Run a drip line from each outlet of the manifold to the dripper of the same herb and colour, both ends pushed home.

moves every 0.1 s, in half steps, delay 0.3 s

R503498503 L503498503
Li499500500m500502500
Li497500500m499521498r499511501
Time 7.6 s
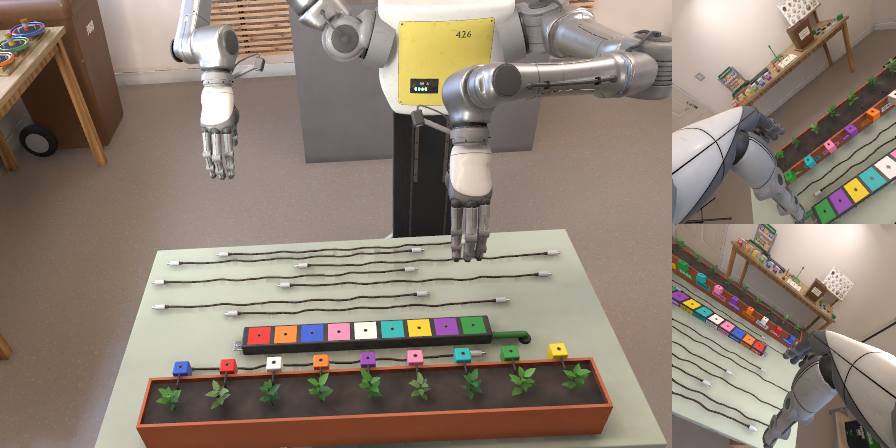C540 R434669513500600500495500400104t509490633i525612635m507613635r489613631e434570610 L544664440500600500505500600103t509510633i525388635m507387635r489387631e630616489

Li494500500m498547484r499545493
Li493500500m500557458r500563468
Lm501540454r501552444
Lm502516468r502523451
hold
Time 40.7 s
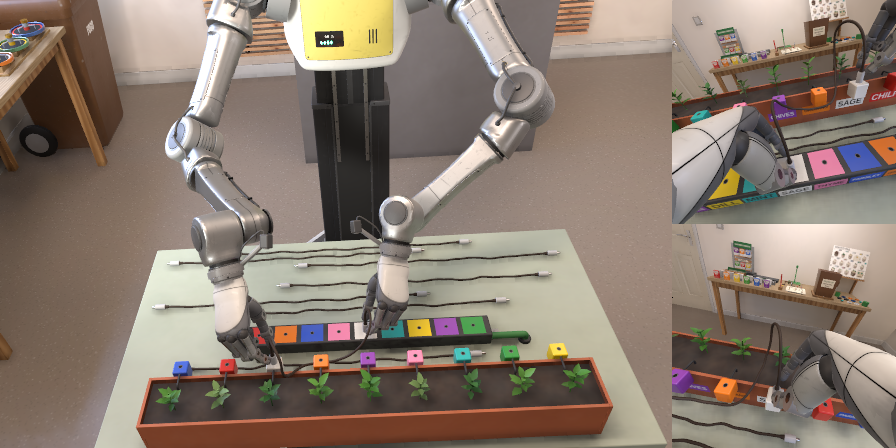C540 R456709416541591492484498401009t516533634i517568636m507547580r489544571e409668530 L505728446460591491481501598009t516468634i516431635m507453579r489456571e590640515

R489460571504498522500 L573458542502504483500
R506478592504496531500 L577474555503504476500
R517490605506496535500 L579486562503504470500
R525496612504496537500 L582492564504504469500e533450511
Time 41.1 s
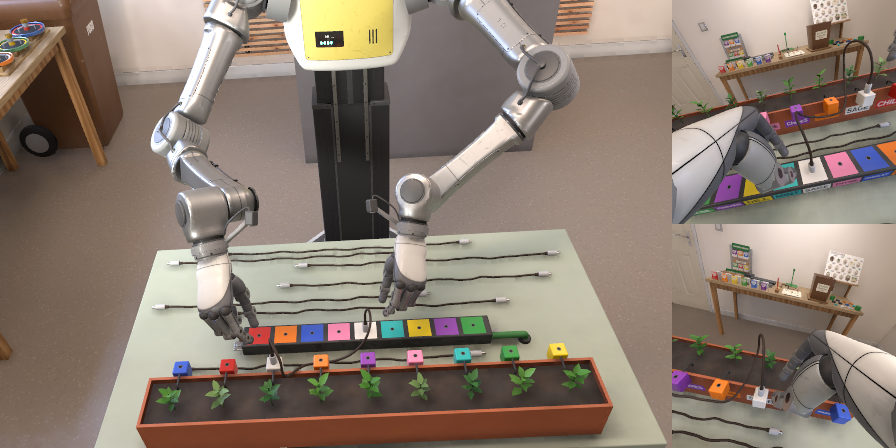C540 R449697422535593492484498401009t516533634i517568636m507547580r489544571e400667534 L517717450464593491482502598009t516467634i516431635m507453580r489456571e601627516

R526498613506496538500 L582494564504506469500e530448511
R526502613506496538500e493506510 L582496564504506469500e527456512
R526502613507496539500e500506506 L582496564503506467500e526464513
R525502615507496539500e510506501 L582496564504504466500e525468514
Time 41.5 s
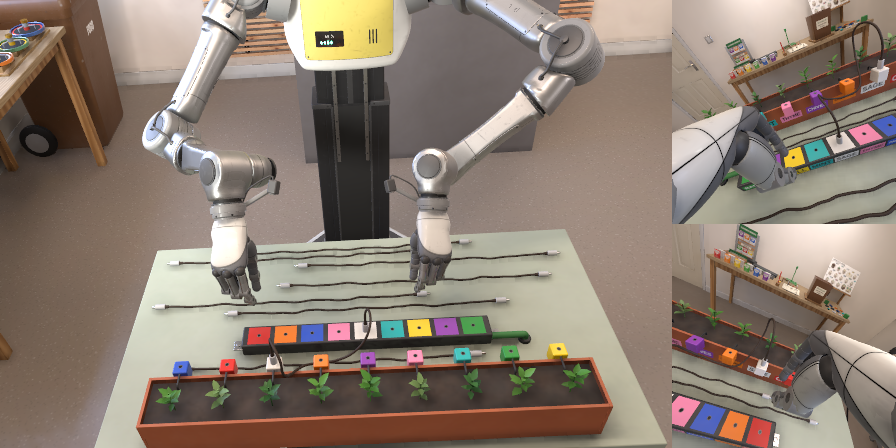C540 R451696444512599494487496401009t516533634i517568636m507547580r489544571e395671540 L534714463483598494485504599009t516467634i516431635m507453580r489456571e610617519

R526502611507496539500e518510498 L582496564506504467500e523472516
R527506606506496538500e525512493 L584498566506504467500e523476516
R527516595506496535500e531516493 L586502560503506467500e531492526
R526530578506498532500e536518493 L590508553504506466500e540512534
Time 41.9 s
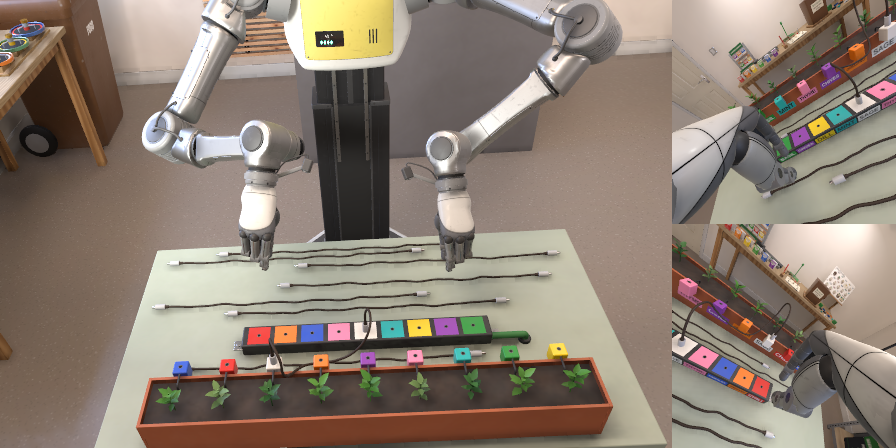C540 R455696467485599497490496401009t516533634i517568636m507547580r489544571e395672542 L551713476505600496489505599009t516467634i516431635m507453580r489456571e616610523

R531540561507498528500e518470457 L594514548504504466500e546528542
R533546549505496524500e500400408 L593518544504504469500e540524539
R525550541505498524500e509364386 L591520540504504469500e540526542
R519554539505500524500e542376395 L594520540503506467500e536524541
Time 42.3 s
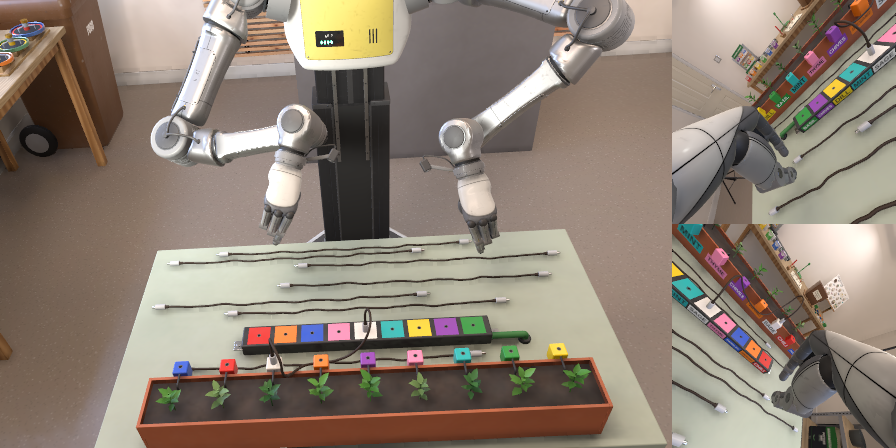C540 R459700485462593499493496400009t516533634i517568636m507547580r489544571e400673539 L570714487527596498494504600009t516467634i516431635m507453580r489456571e625612531

R520554540505500524500e572404412 L597520542503506467500e538528548
R523554543504500522500e590432431 L598520544503504467500e535526545
R523556540504500522500e598456449 L592522541503504467500e530534544
R520560534505498524500e598482467 L578530536501504469500e517538532
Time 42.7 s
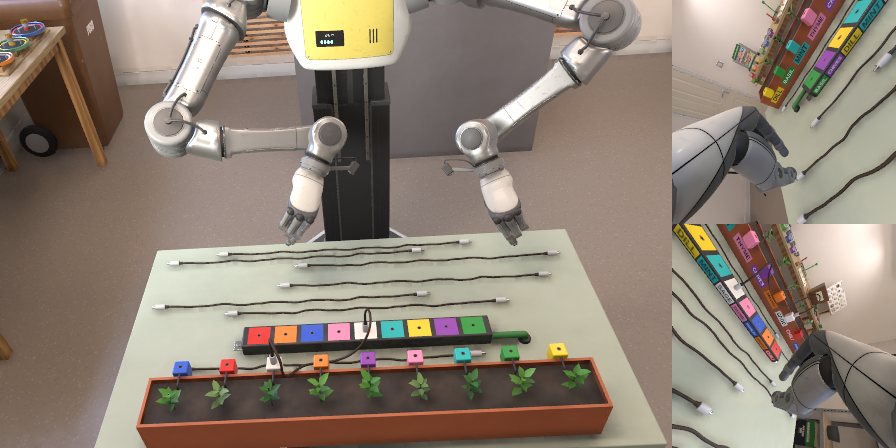C540 R464711493447585500495498400009t516533634i517568636m507547580r489544571e407650518 L591718495548588498499503600009t516467634i516431635m507453580r489456571e633616540

R514558526504498522500e588498480 L559538527502504472500
R509550517504498517500e573500488 L533536517502504477500
R505536507503500511500e553496492 L512528508501502484500
R500516503e528496496 L502514504
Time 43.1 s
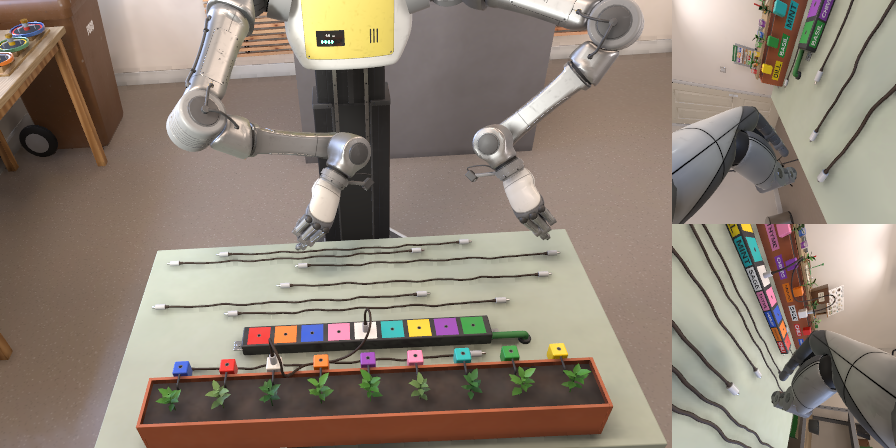C540 R468722501433574501497499400009t516533634i517568636m507547580r489544571e427645511 L610723503566575498502501600009t516467634i516431635m507453580r489456571e637623547

R499502501500500500500
R499498504
hold
hold
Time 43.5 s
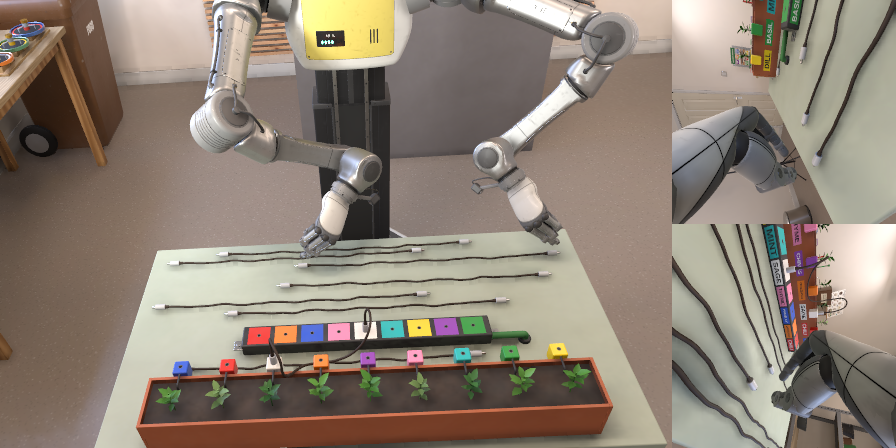C540 R469728502428569502497500400009t516533634i517568636m507547580r489544571e434644510 L613728504572569498503500600009t516467634i516431635m507453580r489456571e635627546

hold
L497498500
hold
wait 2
R501520501499498516500e548500498 L496518502501498484500
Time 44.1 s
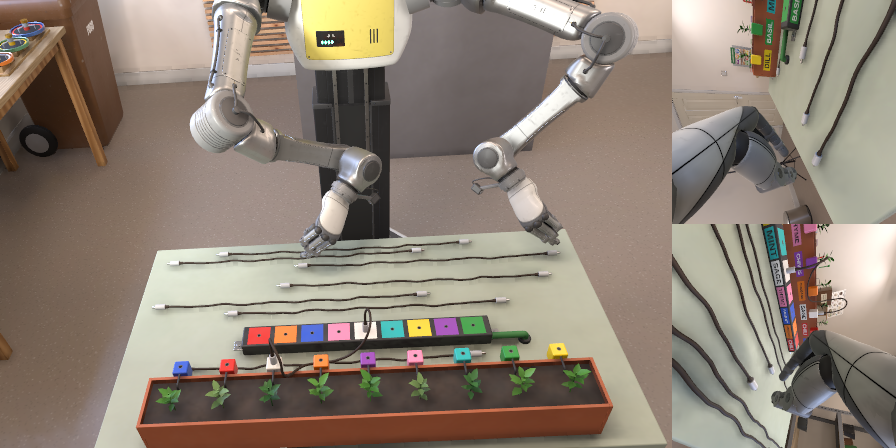C540 R469728502428569502497500400009t516533634i517568636m507547580r489544571e434645510 L613728504572569498503500600009t516467634i516431635m507453580r489456571e635627546

R501542501500498533500e593506501 L494540500500496470500
R504552498500498538500e602524512 L493552499500496462500
R503548500500498535500 L494550497498496463500
R500540503501498523500 L493540502499498475500
R499532504500498508500 L493530505
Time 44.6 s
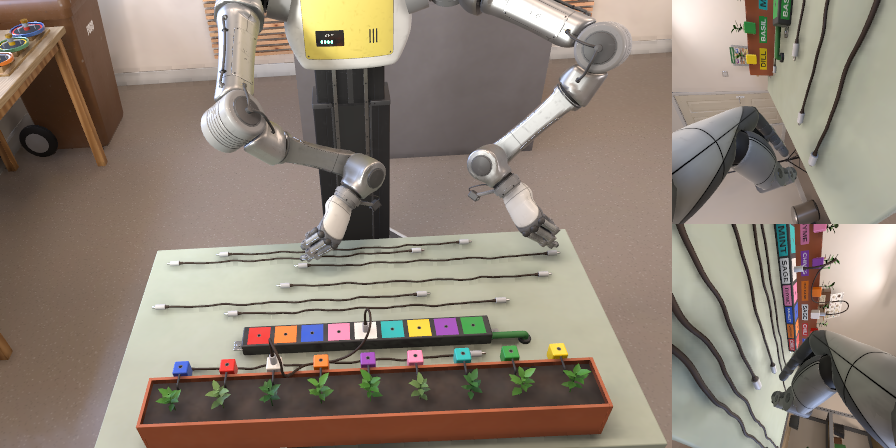C540 R469734502419558501498500400009t516533634i517568636m507547580r489544571e448647511 L613733504581559499501500600009t516467634i516431635m507453580r489456571e628637540

R497524503 L496524504
R497520503 L499518501
R499512501 L500512500
R499512501 L499506501
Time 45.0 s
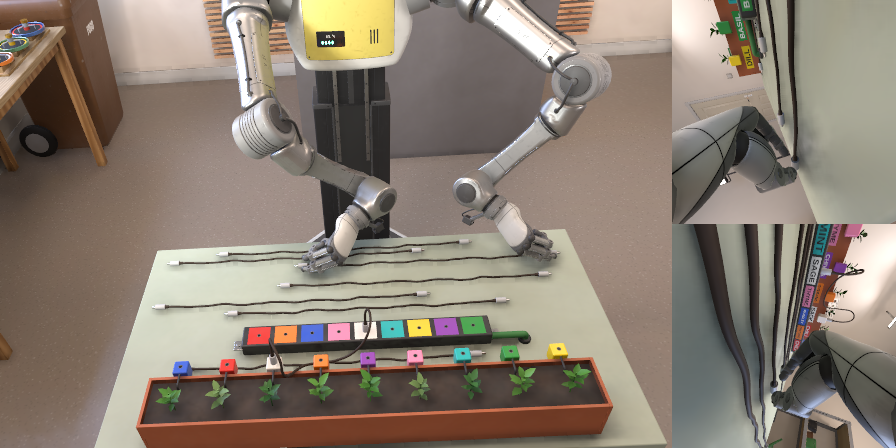C540 R469741502411546501499500400009t516533634i517568636m507547580r489544571e454654515 L613741504588547500500500600009t516467634i516431635m507453580r489456571e621647538

hold
Rt500502500i500497500 Lt500497500i500503500
Rt501504500i501495500 Lt501496500i501505500
L499506501t501495500
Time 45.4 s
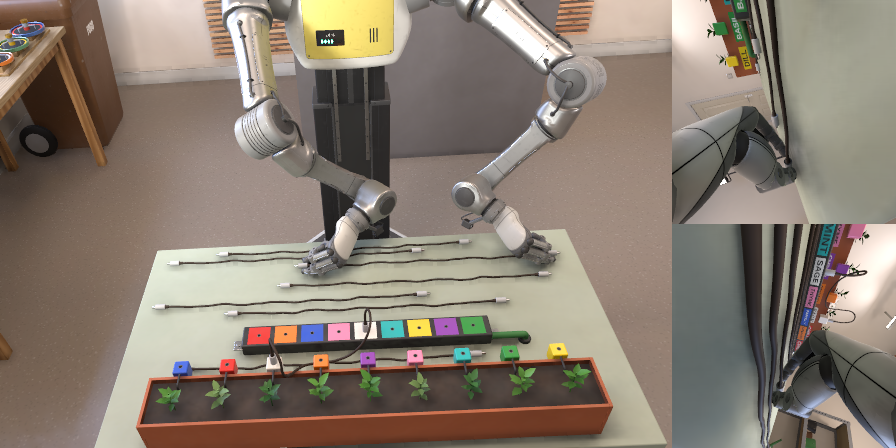C540 R469742502411545500499499400009t516532634i516568635m507547580r489544571e455654515 L613742504589546500500500600009t516467634i516431635m507453580r489456571e621648538

Rt501505500i501494500 Lt501494500i501506500
Rt501506500i501493500 Lt501493500i501507500
Rt501507499i501492499 Lt501492499i501508499
R497512503t502508499i502490498 Lt502490499i502510499
Rt502509499i502490498 Lt502489499i502511499
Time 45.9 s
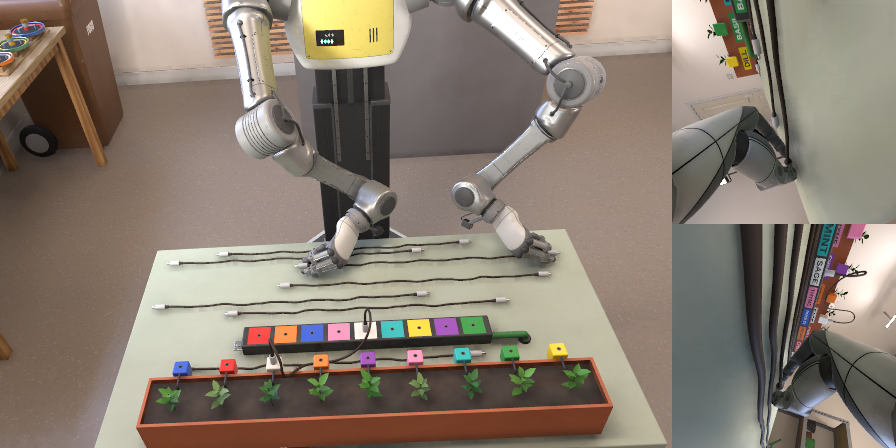C540 R469742502411545500499499400008t515532635i516566637m507547580r489544571e455654515 L613742504589546500500500600007t516467636i516433637m507453580r489456571e621648538

hold
Rt501509499 Lt502488497i502511497
Rt502510499 Lt503480493i503517494m500500497r500500498
Rt502511498 Lt504472490i504523491r500500497
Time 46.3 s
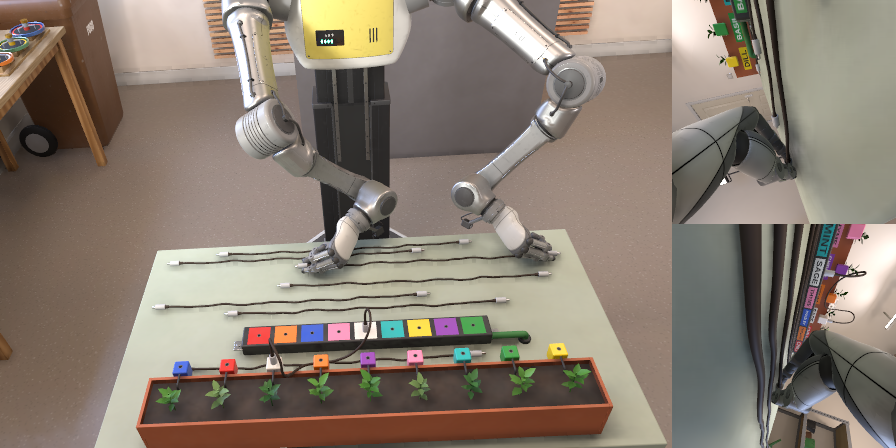C540 R469742502411545500499499400005t516534636i517563637m507547580r489544571e455654515 L613742504589546500500500600002t516465637i517439637m507453580r489456571e621648538

Ri502490497 Lt504470489i504523490m500500496r500500497
Rt502519494i503481494m500500498r500500498 L500508503t504470489m500500497r500500497
Rt504527490i505473490m500500496r500500497 Lt504470489m500500497r500500497
Rt503529489i505472489r500500497 Lt504471490i504524490m500500497r500500497
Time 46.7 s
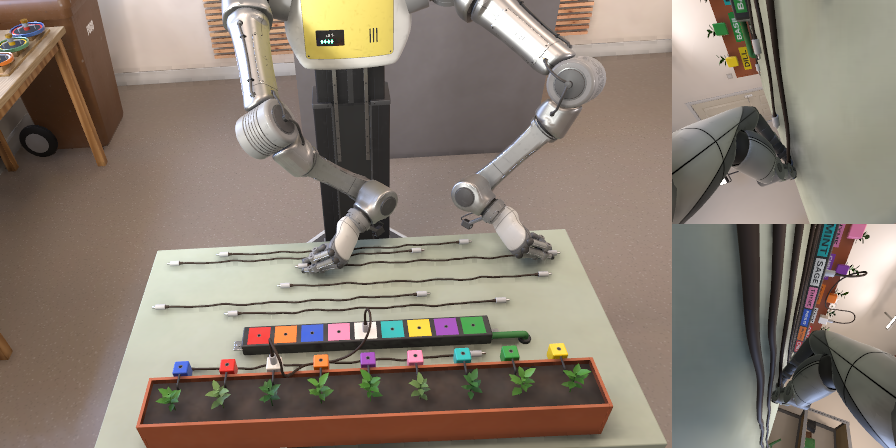C540 R469742502411545501499500400004t516535636i517563637m507547580r489544571e455654515 L613742504589546500500501600001t516465636i518442636m507453577r489456569e621648538

Rt503528490i505473489m500500497r500500497 Lt503472490m500500497r500499497
Rt503528490m500500497r500500497 Lt504472490m500500497r500499497
Rt503527490m500500497r500500497 Lt504472489m500500497r500499497
Rt503528490m500500497r500501497 Lt504472489m500500497r500499497
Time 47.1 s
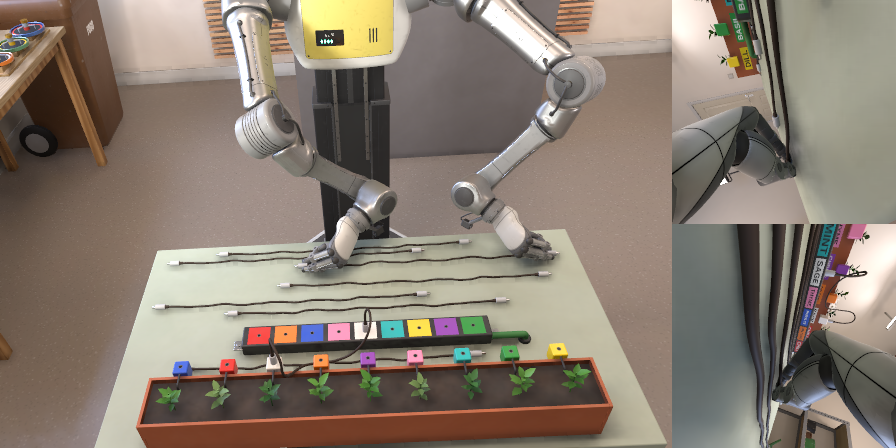C540 R469742502411545500499500400000t516537636i517560637m507547576r489544567e455654515 L613742504589546499500501600000t516463636i517440637m507453573r489456565e621648538

Rt503528490m500500497r500501497 Lt504472489m500499497
R492506503501500493500t504534486i506468485m500500497r500501497 L496504502500498506500t504466486i506531485r500499499
R485494502501500484500t505535485i507466484m500500497 L489496501499498513500t505465485i507533484r500499499
R469476499499500475500t505535485i507466483m500501497r500501498 L473484500498498523500t505464485e516472501
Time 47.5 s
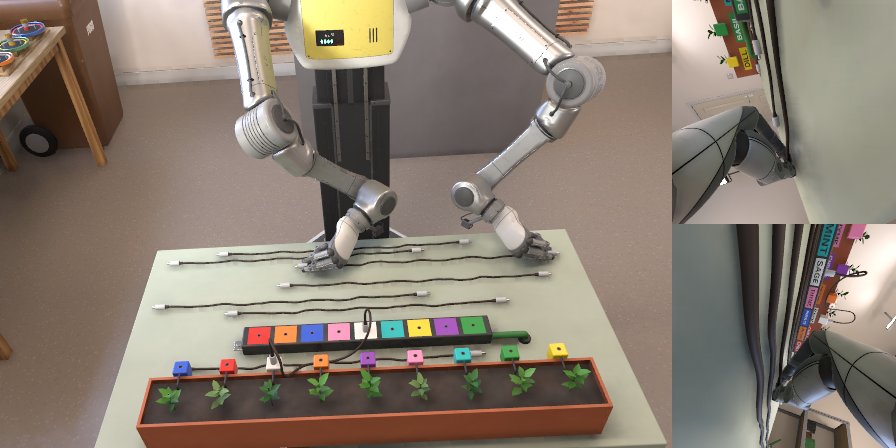C540 R469742502411545501499500400000t516537636i517560637m507547572r489545563e455654515 L613742504589546499500501600000t516463636i517440637m507452569r489455561e621648538

R453454495498498466500t505535485i507466483 L457468499497498533500t505464485e523458502
R444440493500498462500t505535484m500501499r500501499 L446456497495498538500t504468487i506530486e527454506
R440436491500500459500t505535484 L442456496495496541500t503476491i504522491m500499499e527458509
R437440486500500459500t505535485e378412489 L436460493496496540500t503474491i504523491e520466505
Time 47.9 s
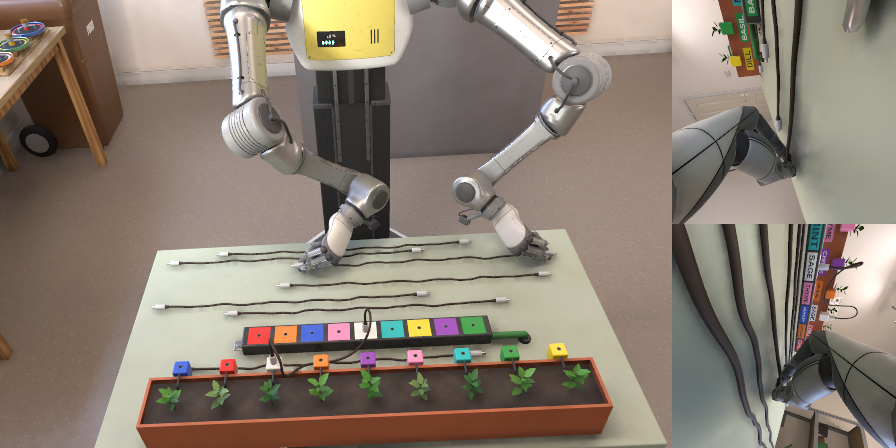C540 R465738501419558500500500400000t516538636i517560637m507548568r489546561e443647510 L608740503581558500499501600000t516463636i517440637m507452568r489454560e624643539

R434444480501500460500t505535485e374412501 L429462486496496540500t504471489i505527489e513470501
R432448473500500462500t505535485e371416517 L420464481496498540500t503474491i503524490e506478497
R431450469501500460500t505535485e361426536 L413468480496498540500t502481494i502519493e500486494
R432452465500500459500t505535485e350444561 L408468479495496538500t502481494e492494490
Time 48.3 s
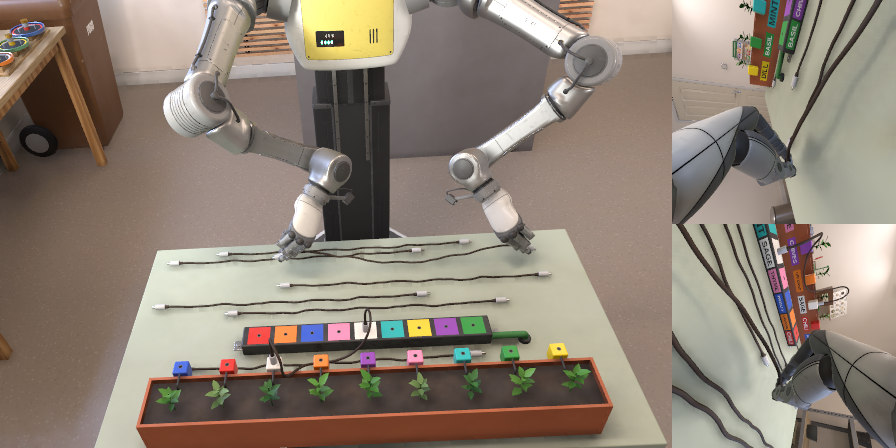C540 R453727498439579499501500400000t516538636i517560637m507548568r489546560e418629507 L594732501561579500495504600001t516462636i518439637m507451567r489454560e628636540

R432454459500500459500t505535485e355450576 L403470476493496540500t503481494e488498486
R431458454500500462500t505535485 L400472471495496538500e484502482
R435460446498500463500t505535485 L398474466495498538500t503478492i504522491e478508480
R442464442498500463500t505535485 L401478463496498537500t504475491i505525490e472512477
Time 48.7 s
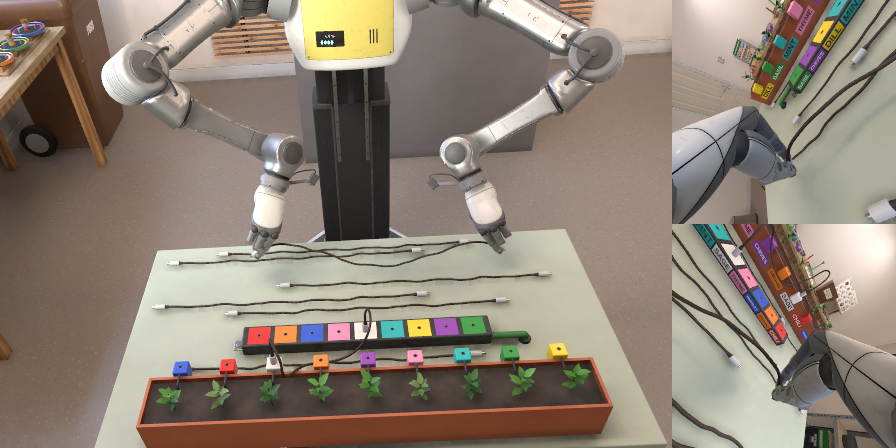C540 R441717491464593499501500400000t516538636i517560637m507548568r489546560e388616518 L574726496537593498492505600001t516462636i517439637m507451567r489454560e627634538

R451468439500498465500t505535485 L402482462496498534500t504472489i505528488m500501500e469516474
R456472438498498466500t505535485 L399482462497498533500t504469487i505530486e462522473
R465472438497500468500t505535485 L399484462496498531500t505467486i507533484e459524474
R472476436499500469500t505535485 L399484459496498531500t505466485i507535483e456524474
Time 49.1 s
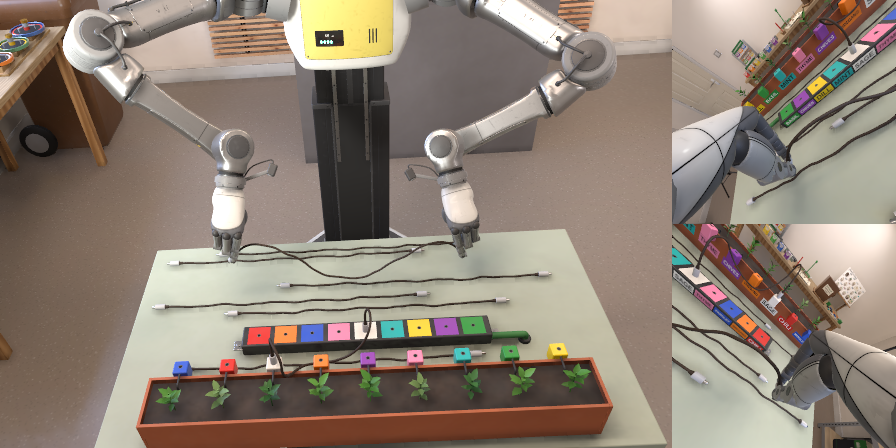C540 R430710479488599499501500400000t516538636i517560637m507548568r489546560e371606533 L552722488512599496488505599001t516462636i517439637m507451567r489454560e622636533

R479478434500500470500t505535485 L399486459494498530500t505466485i506534483e451528474
R483480433499500472500t505535485 L400488458496498529500t505466485e448530474
R486482433497500473500t505535485 L402490456496498529500t505466485e445532477
R491484432497500473500t505535485 L402490456496498529500t505466485e441532479
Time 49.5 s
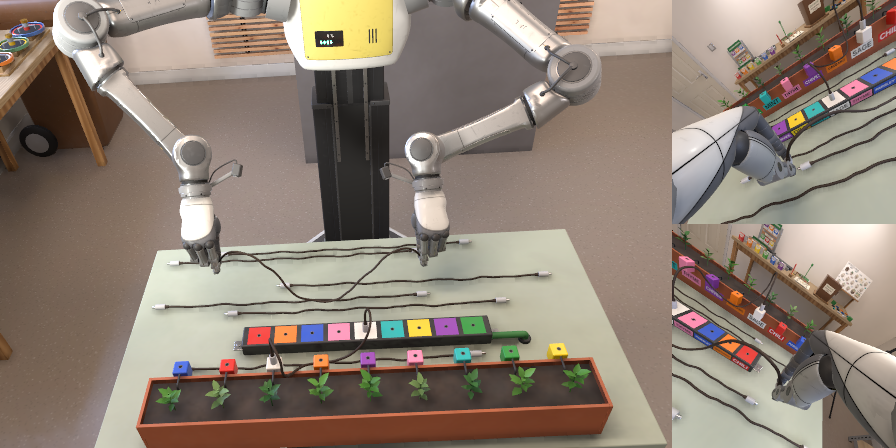C540 R424705466510599499502499400000t516538636i517560637m507548568r489546560e365603539 L530719480491599494486504599000t516462635i517439637m507452567r489454560e613641528

R497484432499500472500t505535485 L400490458494498527500t505466485e438534482
R501486433499500475500t505535485 L400492458495498526500t505466485e435536482
R504486433499500475500t505535485 L400494458495498526500t505466485e431536483
R507486430498500479500t505535485 L400492455495498523500t505466485e424530482
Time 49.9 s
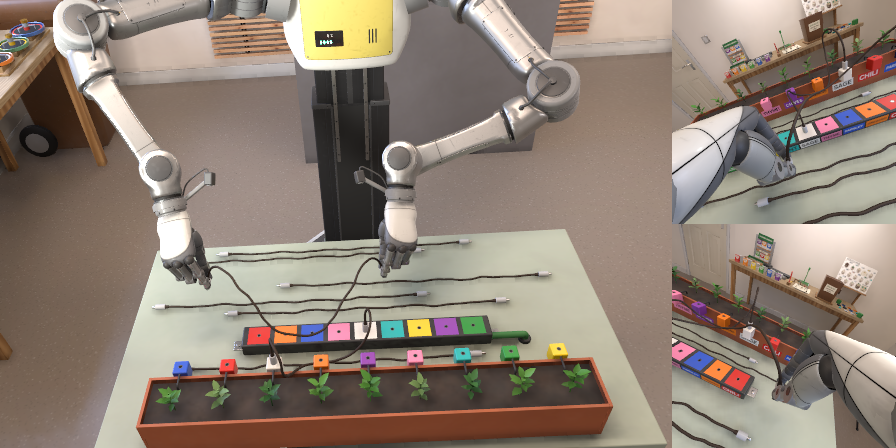C540 R423702451529596499502498400000t516538636i517560637m507548568r489546560e366606538 L508717470472596492483504599000t516462635i517439637m507452567r489454560e601647523

R507486428498500485500t505535485 L402492453497498519500t505466485e414524481
R507488428498500490500t505535485 L400492452498498511500t505466485e406514479
R508488426t505535485 L400492452t505466485e394504476
R514488429499502499500t505535485 L399494454t505466485e386500480
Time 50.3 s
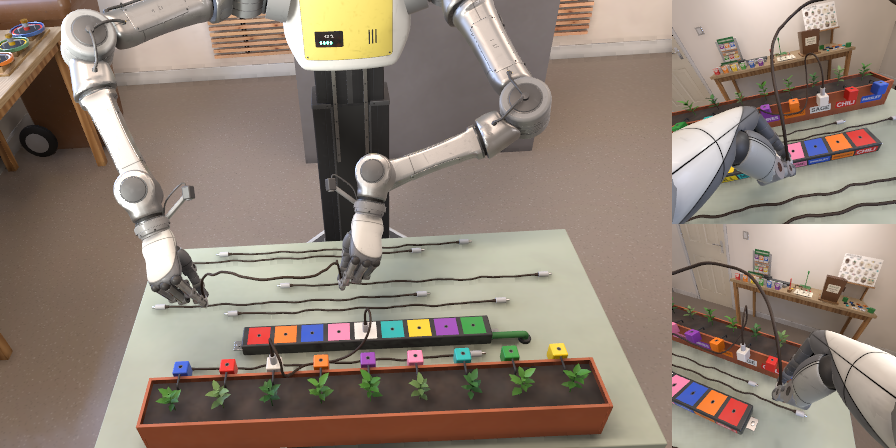C540 R424700436544590499502498400000t516538636i517560637m507548568r489546560e372609532 L486716461458590490482502598000t516462635i517440637m507452567r489454560e586653519

R521490435t505535485 L399494456497500500500t505466485e382498487
R530498449t505535485 L402502465t505466485e379500496
R539510460t505535485 L407512472t505466485e381504505
R537528474t505535485 L426528481t505466485e393514516
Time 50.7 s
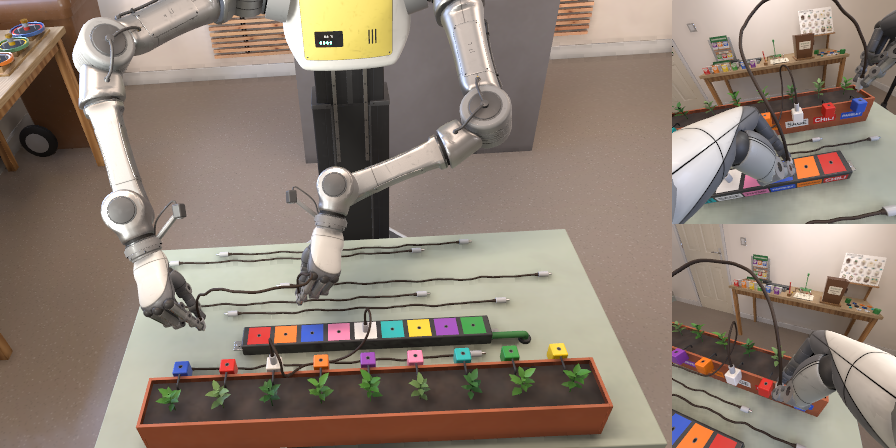C540 R426698421546589499502498400000t516538636i517560637m507548568r489546560e384609521 L465715450455589490481502598000t516462635i517440637m507452567r489454560e563653515

R533542487t505535485 L450542487t504465485e413522524
R524544498t505535485 L473544494t504465485e439524525
R514534502t505535485 L490536499t504466485e460520520
R507518504t505535485 L500520503t504465485
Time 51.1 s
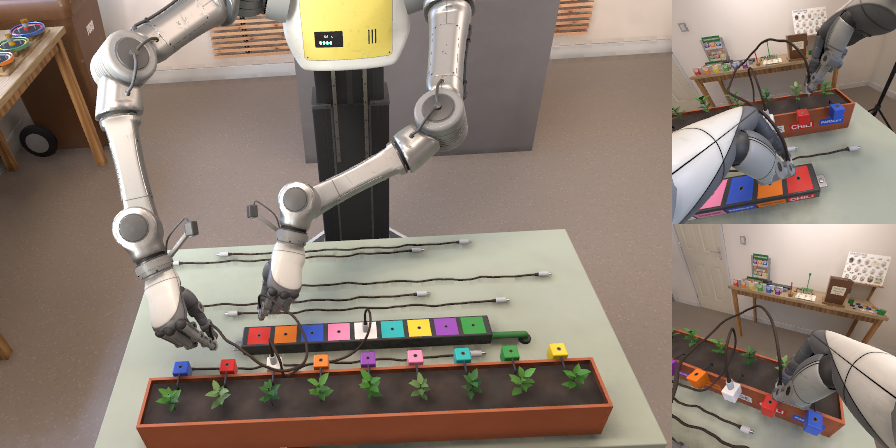C540 R433703414546589499502498400000t516538636i517560637m507548568r489546560e393615515 L448720445455589490481502598000t516462635i517440637m507452567r489454560e543654517

Rt505535485 Lt503473489i505527488
Rt505535485 Lt502481494i503519493
Rt505535485 Lt502481494
R502498504t505535485 Lt502481494
